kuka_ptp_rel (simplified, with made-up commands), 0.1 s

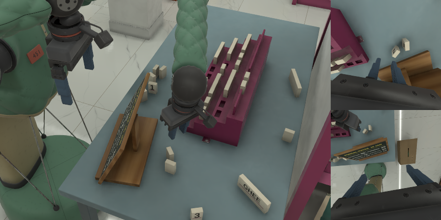R joints 0 121 32 123 -47 95 -136, 487 -371 361, 0 0 -100, 0 -100 0, 110. L joints 108 3 -101 86 -65 89 40, 685 -234 99, -13 11 -98, -64 -77 0, 30. Torso joints 499. Base. Camera 813 -919 877, -16 69 -70, 97 24 0

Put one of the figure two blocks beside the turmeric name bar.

R: PTP_REL {A1 -0.04, A2 0.06, A3 0.02, A4 -0.01, A5 0.02, A6 -0.03, A7 0.01}
L: PTP_REL {A1 -0.44, A2 -1.56, A3 0.16, A4 -0.93, A5 -0.67, A6 0.84, A7 -4.25}
